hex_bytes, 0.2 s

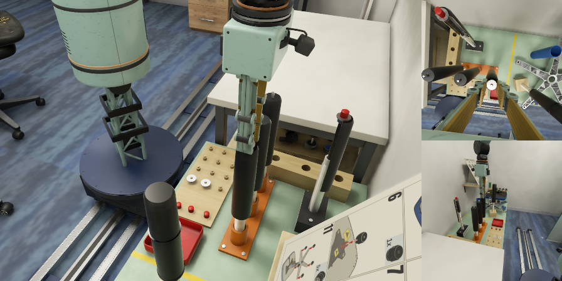R 76 421 502, 0 100 0, -39 0 -92, 30. Base. Camera 799, 0 65 76, 100 0 0

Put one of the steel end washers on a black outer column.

7FE7FF821800800800DFD800800800
